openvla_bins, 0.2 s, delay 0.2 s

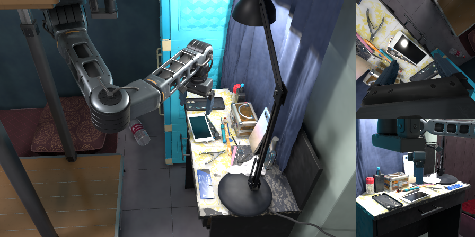R 65 -46 1166, -1 73 68, -88 -33 35, 94. Camera 864, 1 -73 -68

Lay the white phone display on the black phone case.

129 131 130 128 119 120 255
